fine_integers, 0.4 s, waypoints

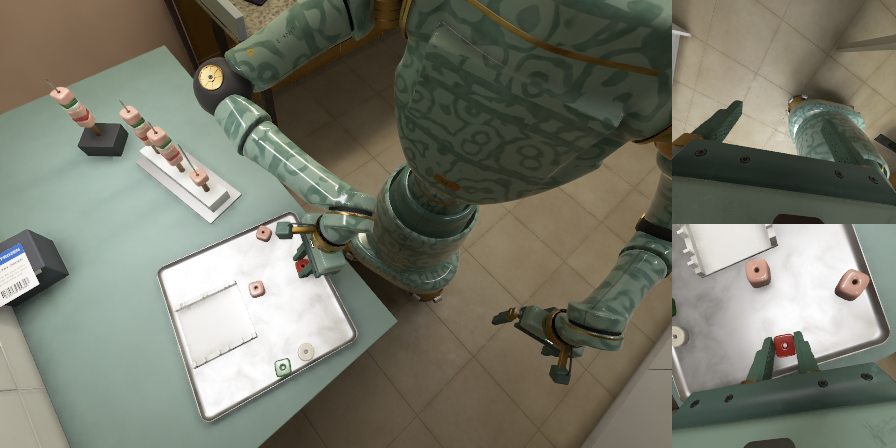R 469 -166 777, 35 -26 -90, -60 -80 0, 28. L 305 323 673, 0 0 -100, 0 -100 0, 110. Base. Camera 606 -28 1413, -37 -19 -91, -54 84 5
46919,-16585,77715,27800,-9293,6372,2779,30496,32265,67346,-31416,0,18,11000,0,0,0

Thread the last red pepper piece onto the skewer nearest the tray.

46456,-19570,84342,28291,-8268,6396,2289,30492,32266,67359,-31418,1,9,11000,4,0,1
